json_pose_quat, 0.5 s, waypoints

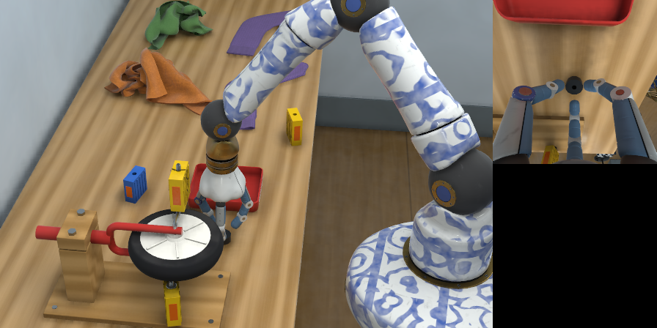R 492 -56 41, 0 -1 -100, -95 33 -1, 35, tips 0 -27 147, 22 12 147, -22 12 147. Base. Camera 117 1136 1091, 22 -78 -58, -96 -27 0
{"arm": {"position": [0.492, -0.056, 0.041], "rotation": [0.002, 0.581, -0.814, 0.006], "gripper": 0.035, "thumb": [0.000, -0.027, 0.147], "index": [0.022, 0.012, 0.147], "middle": [-0.022, 0.012, 0.147]}, "base": [0.000, 0.000, 0.000]}

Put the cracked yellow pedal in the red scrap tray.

{"arm": {"position": [0.478, -0.024, 0.243], "rotation": [0.001, 0.478, -0.878, 0.003], "gripper": 0.055, "thumb": [0.000, -0.035, 0.147], "index": [0.031, 0.018, 0.147], "middle": [-0.031, 0.017, 0.147]}}
